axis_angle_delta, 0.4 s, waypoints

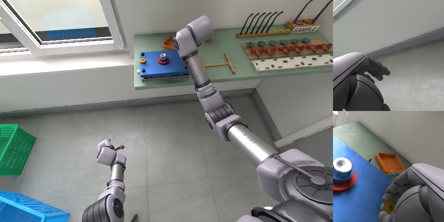R 613 -466 895, 0 1 -100, 86 -52 -1, 19, tips 17 34 122, 22 66 124, 5 71 123, -11 40 63, -27 37 56. L 617 81 479, 0 0 -100, -100 0 0, 96, tips 15 12 123, 26 -105 124, 5 -106 125, -16 -106 122, -40 -102 103. Base. Camera 212 -40 1384, 39 -31 -87, -62 -78 0

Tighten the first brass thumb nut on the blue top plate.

right position: -0.2 -0.6 -0.1; rotation: -0.66 0.53 -0.54 0.5; gripper: 3.1; thumb: -0.2 -0.4 0.2; index: 0.0 0.2 0.1; middle: 0.0 -0.2 0.1; ring: 0.0 0.0 0.4; little: 0.0 0.0 0.3
left position: -0.1 -0.2 0.0; rotation: -0.97 0.23 0.03 0.1; thumb: 0.0 0.0 0.0; middle: 0.0 0.0 0.0
base: 0.0 0.0 -0.1
